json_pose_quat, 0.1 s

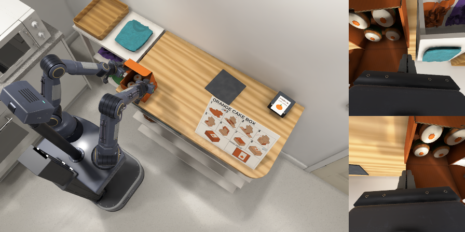R 571 -96 138, 67 12 -73, -21 98 -3, 1. L 569 100 137, 67 -10 -74, 18 98 3, 1. Base. Camera -35 -704 1671, 31 22 -93, 57 -82 0
{"right": {"position": [0.571, -0.096, 0.138], "rotation": [0.363, -0.104, 0.925, 0.026], "gripper": 0.001}, "left": {"position": [0.569, 0.100, 0.137], "rotation": [0.362, 0.091, 0.927, -0.021], "gripper": 0.001}, "base": [0.000, 0.000, 0.000]}

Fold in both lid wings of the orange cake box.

{"right": {"position": [0.565, -0.088, 0.131], "rotation": [0.408, -0.023, 0.913, 0.006], "gripper": 0.000}, "left": {"position": [0.563, 0.093, 0.131], "rotation": [0.410, 0.014, 0.912, -0.002], "gripper": 0.000}}
